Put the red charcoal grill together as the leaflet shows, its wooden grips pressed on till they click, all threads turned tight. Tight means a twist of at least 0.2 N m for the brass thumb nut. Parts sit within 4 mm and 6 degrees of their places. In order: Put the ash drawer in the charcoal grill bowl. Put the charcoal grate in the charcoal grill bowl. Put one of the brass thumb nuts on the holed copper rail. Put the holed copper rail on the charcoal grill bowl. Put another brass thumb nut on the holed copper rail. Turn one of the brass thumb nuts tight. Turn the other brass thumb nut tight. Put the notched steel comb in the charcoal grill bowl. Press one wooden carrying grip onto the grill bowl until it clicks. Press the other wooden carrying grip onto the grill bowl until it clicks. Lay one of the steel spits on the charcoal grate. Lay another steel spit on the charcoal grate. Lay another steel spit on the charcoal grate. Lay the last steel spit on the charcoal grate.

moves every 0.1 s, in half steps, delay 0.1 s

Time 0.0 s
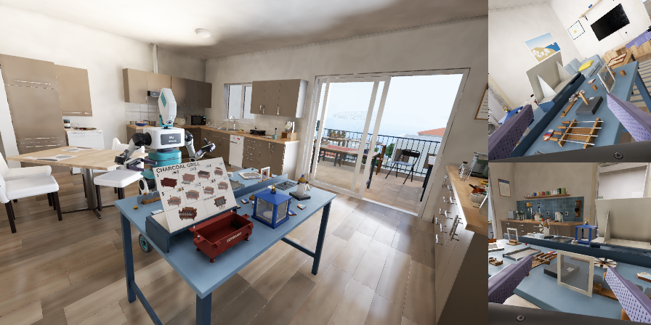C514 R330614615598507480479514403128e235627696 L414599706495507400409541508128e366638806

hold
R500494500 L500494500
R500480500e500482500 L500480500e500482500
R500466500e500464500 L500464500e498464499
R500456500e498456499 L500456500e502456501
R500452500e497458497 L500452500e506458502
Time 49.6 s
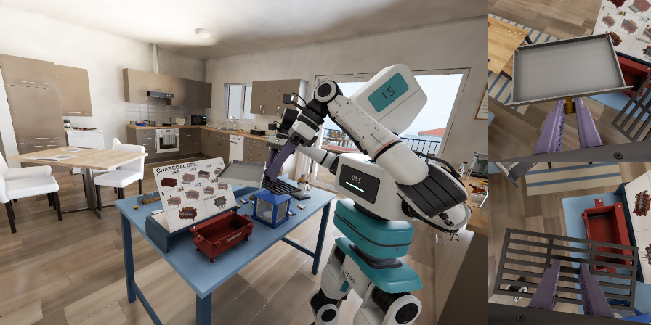C514 R528566445477596486450501587032e558530523 L518543392451587508517500599019e588528338

R503494499
hold
hold
R522504515500502500500 L503524508499504502500
R545514528500506500500 L509550516499510502500
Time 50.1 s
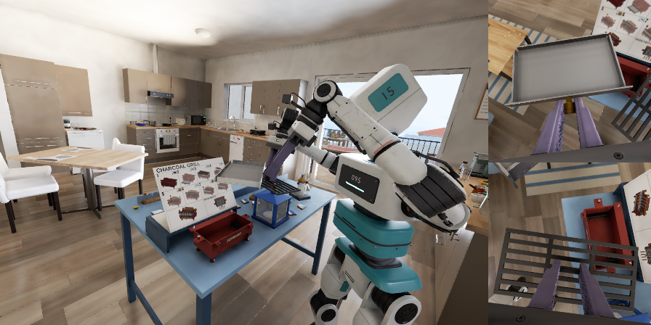C514 R528566445476596486450500587032e558530523 L518543392451587508516500599019e588528337

R564522539500508500500 L510572523500514500500
R577528546500510500500 L513586528500516500500
R581530550500512500500 L512596530500518500500
R583530553501512498500 L513596528502520501500
R583530553501510498500 L515594529502520501500
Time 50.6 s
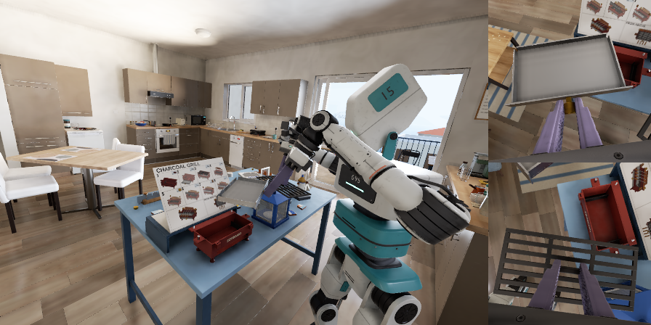C514 R548574458474596488459500591032e564533538 L521566399452586516532500595019e588544330

R578528549503510499500 L515594529500518500500
R562522539502508501500e526500533 L514594531500518500500
R543514527500506500500e522498526 L512594530500518500500
R523506513e512498513 L513596528500518500500
L513596528500518500500
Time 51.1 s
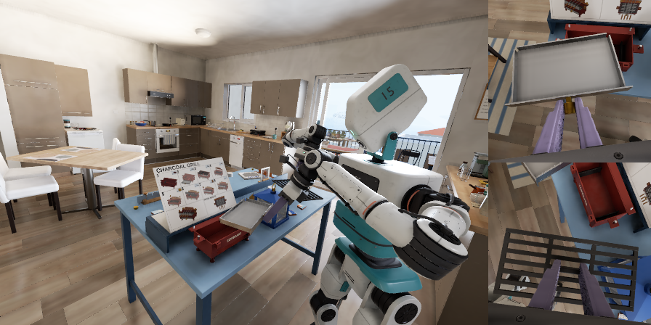C514 R564580468473596490466500594032e571534547 L524593408456587524548500588019e588558328

R502498501 L513596528500518500500
L515594529500518500500
L514594531502518501500
L512594530502518501500
L503592531500514500500e496540516
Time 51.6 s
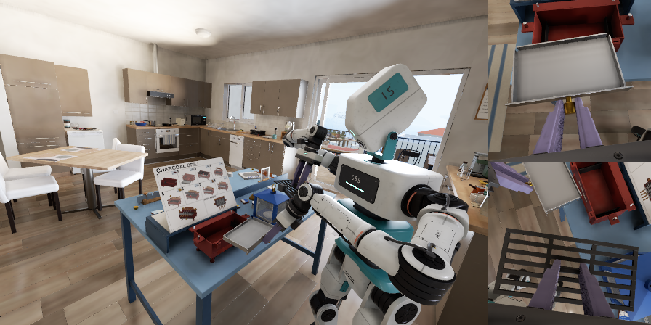C514 R565581468474596490466500594032e571534547 L527618415461587531561500579019e588570328

L494584532500510500500
R500496500 L485564528502506501500
L481540521
L488518510
L497504503499500502500
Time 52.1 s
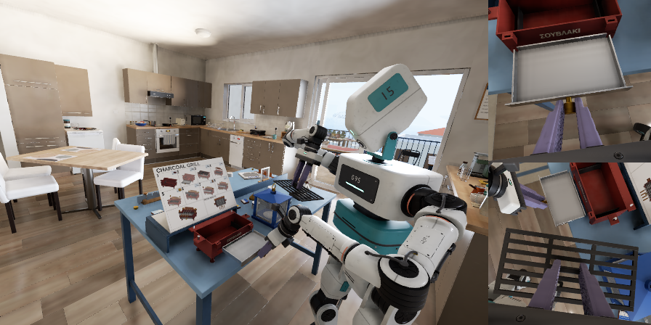C514 R565581468474596490466500594032e571534547 L525639423464587534568499573019e586580335

hold
hold
hold
hold
L501496498502500501500
hold
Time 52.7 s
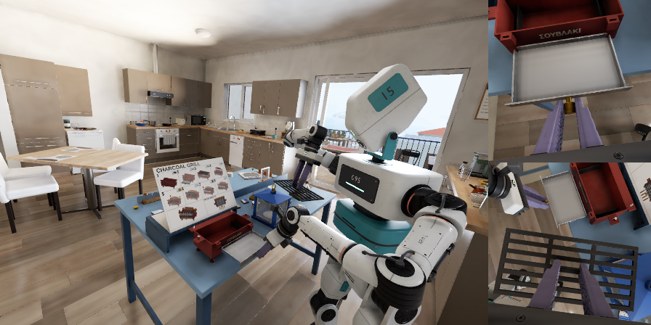C514 R565581468474596490466500594032e571534547 L525639423464587534568500573019e586580335

hold
hold
L499520504
L495540507
L489538511501500503500
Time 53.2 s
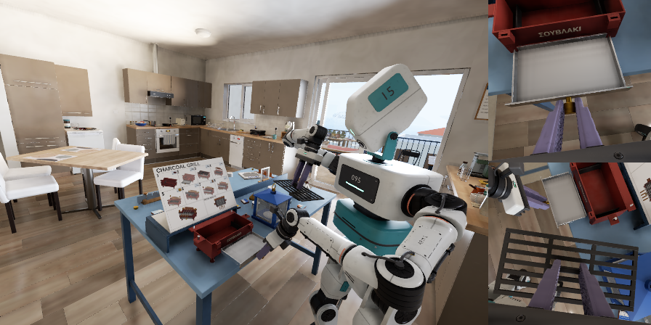C514 R565581468474596490466500594032e571534547 L525642424464587534568500573019e586580335

L484522513
L489508511
hold
hold
hold
L499498502
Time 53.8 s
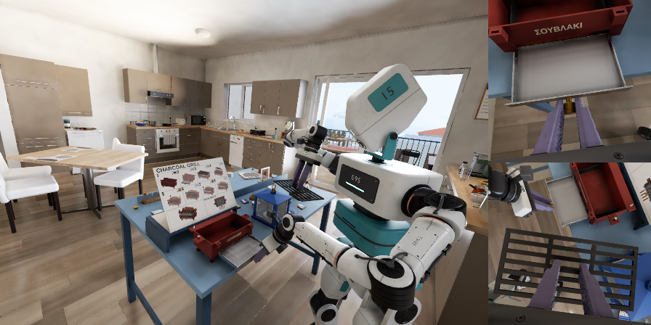C514 R565581468474596490466500594032e571534547 L522647426463587534568500573019e585584338

L496498505
L493498506
L493498506
L493498506
L493498506
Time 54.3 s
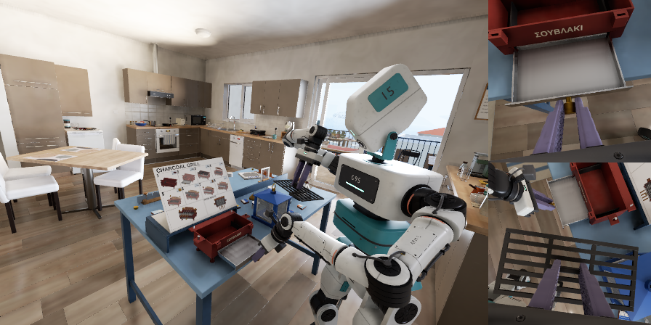C514 R565581468474596490466500594032e571534547 L520647427463587534568500573019e584584340

L493498506
L493498506
L496498505
hold
hold
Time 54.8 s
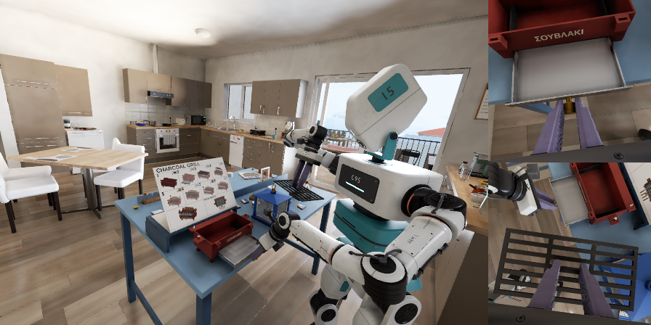C514 R565581468474596490466500594032e571534547 L519647429463587534568500573019e583584342

L500498500
hold
L491498507502500501500
L477498521
L464498531
L456498541
L453498544
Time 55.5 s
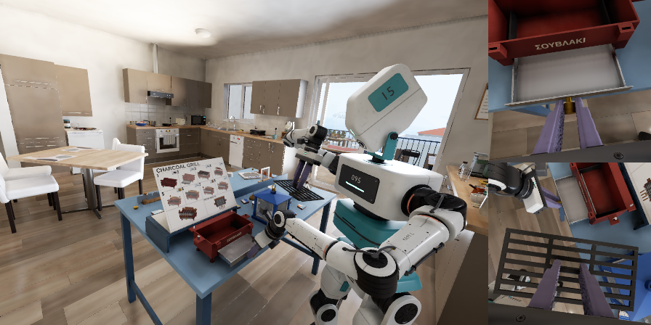C514 R565581468474596490466500594032e571534547 L514647433464587534568499573019e580584347

L453498544
L456498541
L462498537
L474498524
L488498510
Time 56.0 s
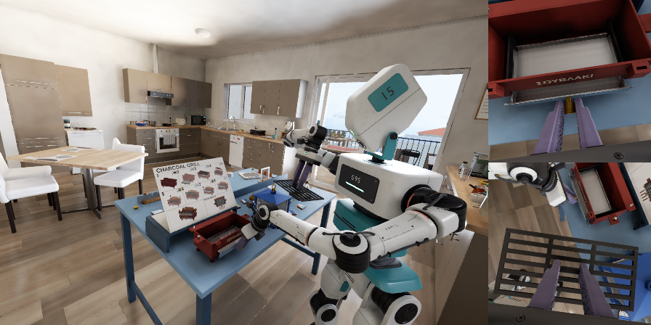C514 R565581468474596490466500594032e571534547 L502647444464587534568499573019e574583363

hold
hold
hold
L499498502
L496498505
L493498508
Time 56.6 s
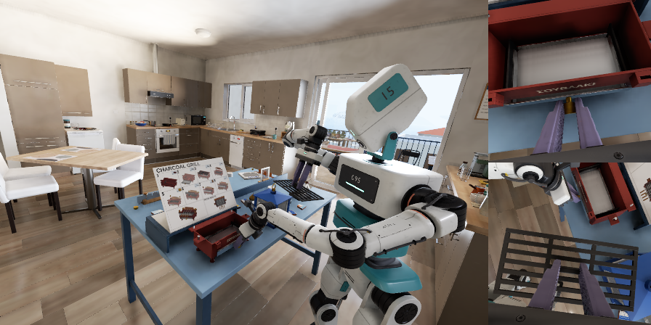C514 R565581468474596490466500594032e571534547 L500647446463586534568500573019e574583365

L493498508
L491498507
L500498500
hold
hold
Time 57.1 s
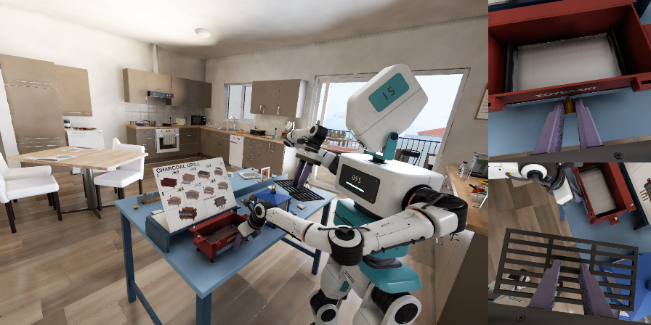C514 R565581468474596490466500594032e571534547 L499647447463586534568500573019e573583367

hold
hold
hold
L500498500500500500521
hold
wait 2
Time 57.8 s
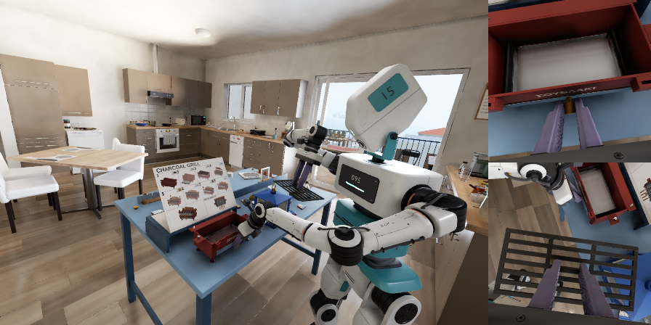C514 R565581468474596490466500594032e571534547 L499647447464587534568500573039e573583367

L501502498
hold
L501498498
L507484492
L513466488
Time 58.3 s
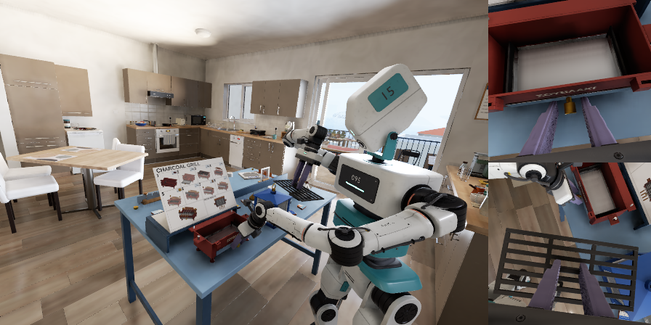C514 R565581468474596490466500594032e571534547 L500646447463586534568500573040e573583367

L516448485
L518440486
L515446489
L510462491
L504480495
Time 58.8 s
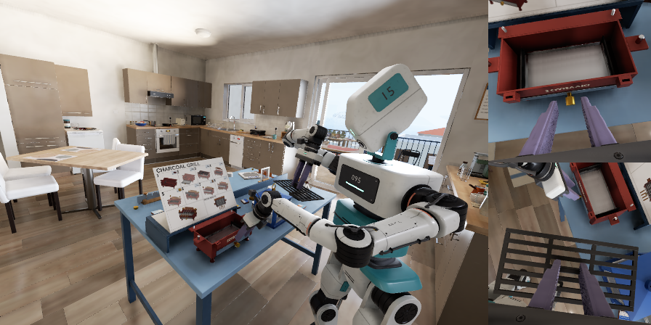C514 R565581468474596490466500594032e571534547 L504632443463586534568500573040e573576359

L501494498
hold
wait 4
L500502500
hold
hold
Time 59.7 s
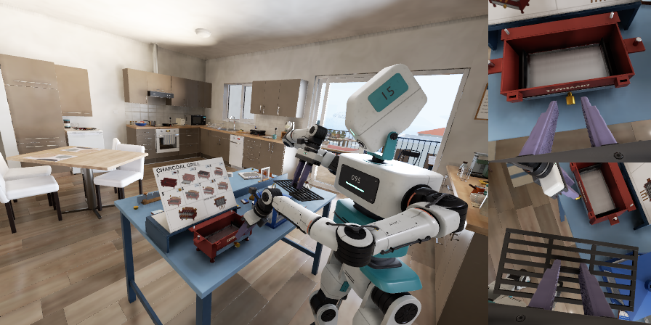C514 R565581468474596490466500594032e571534547 L504631443463587534568500573040e573576359

hold
L513494477500492500500
L528488449500484500500
L539484425501476498500
R498498499500502500500 L547482411499470497500
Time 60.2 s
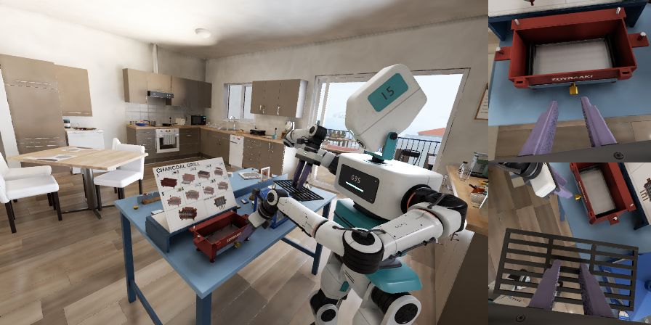C514 R565581468474596490466500594032e571534547 L508630435461586531562500579040e575576353

R475508499500510500500 L549482405499468497500
R450518496500520500500 L549480405499468497500
R426528493500528500500 L550482403498468495500
R411534492499534502500 L550482403498468495500
R405538492499536502500 L552480404500468496500
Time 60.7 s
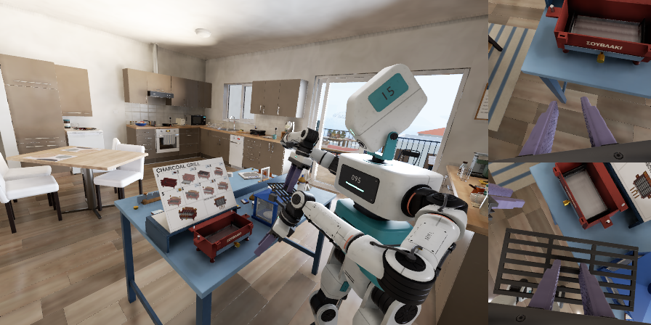C514 R549587467473596496486500599032e566538543 L523624406455588516532499595040e588573329

R404538493500538500500 L552482404499468497500
R405538492500538500500e474512467 L552482404497468497500e555480446
R405536492499536502500e474510462 L550482408498470495500
R405536492500536504500e473514460 L541486426500476496500
R405536492499538502500e472516455 L528490449499482497500
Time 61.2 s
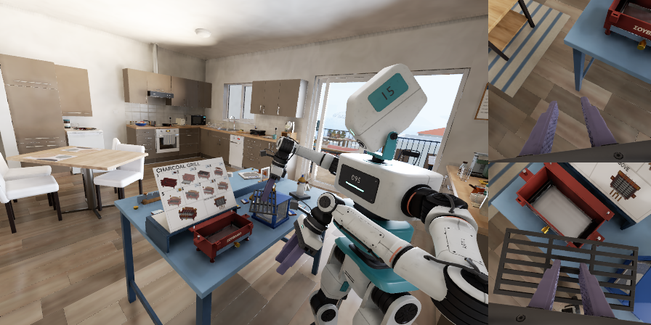C514 R522599465473596506522500598032e558543533 L536619382454589503505499600040e604569315

R405536492499538502500e472514449 L514496473499490497500
R405536492499536502500e474514445
R405538492499536502500e474518439 L501500498
R405536490499536502500e475520431
R408538488499536502500e480518424
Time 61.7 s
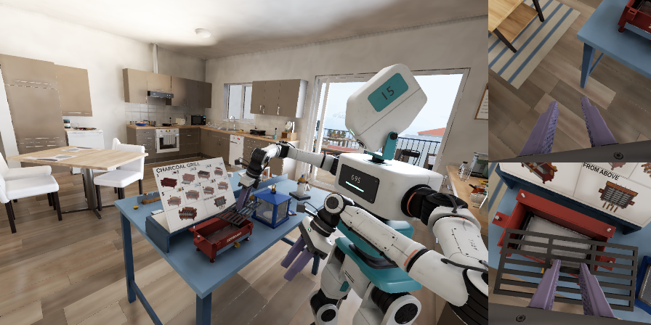C514 R499610463477596515552499585032e552547521 L538618379454589500500500600040e606568313

R416540491500534504500
R445542494500520504500
R478540496499508502500
R496522499
hold
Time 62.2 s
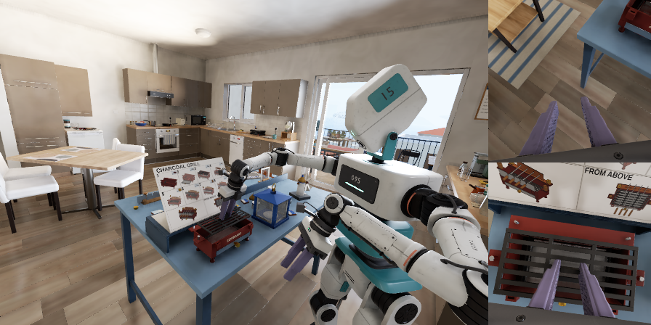C514 R484622462480596519568500573032e548553504 L538618378455589500500500600040e606568313

R501494498
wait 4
R501494498
hold
hold
hold
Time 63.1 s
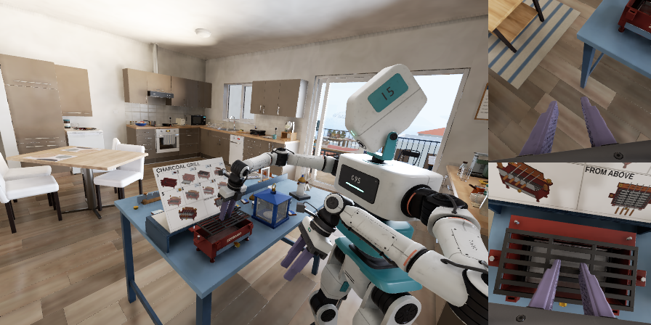C514 R484622461480596519568500573032e548554504 L538618378455589501500500600040e606568313

R503520499
R503542499
R502554501
R501550498
R503544499
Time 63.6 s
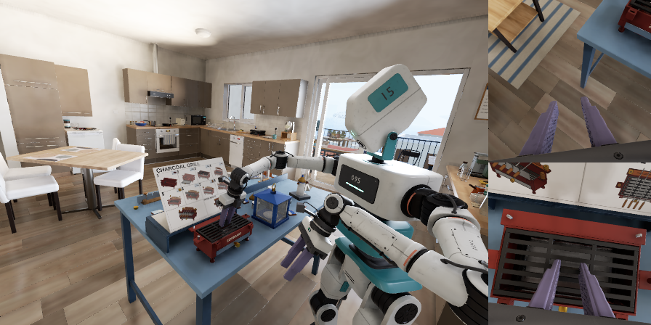C514 R484633461480596519568500573032e548559504 L538618378455589500500500600040e606568313

R501534498
R501524498
R502514501
R502504501
R500498500
